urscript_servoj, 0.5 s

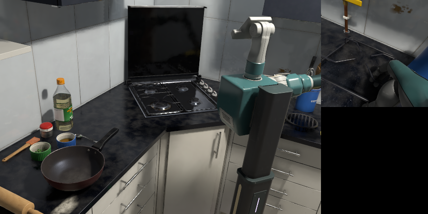R joints 50 104 -82 103 -126 23 -96, 412 -551 929, 25 24 -94, 68 -73 -1, 47, tips 15 0 125, 24 65 126, 6 60 126, -10 41 66, -22 39 60. Torso joints 736. Base. Camera -919 829 1751, 82 -36 -45, -37 -93 6
servoj([0.8781, 1.8211, -1.4390, 1.8007, -2.1950, 0.4026, -1.6815])
rq_move(130)
set_thumb([0.015, 0.000, 0.125])
set_index([0.024, 0.065, 0.126])
set_middle([0.006, 0.060, 0.126])
set_ring([-0.010, 0.041, 0.066])
set_little([-0.022, 0.039, 0.060])
set_torso([0.736])
set_base([0.000, 0.000, 0.0000])

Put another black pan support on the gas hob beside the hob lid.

servoj([0.8781, 1.8211, -1.4397, 1.8009, -2.1948, 0.4007, -1.6815])
rq_move(149)
set_thumb([0.015, 0.005, 0.125])
set_index([0.024, 0.062, 0.125])
set_middle([0.006, 0.051, 0.125])
set_little([-0.021, 0.039, 0.059])
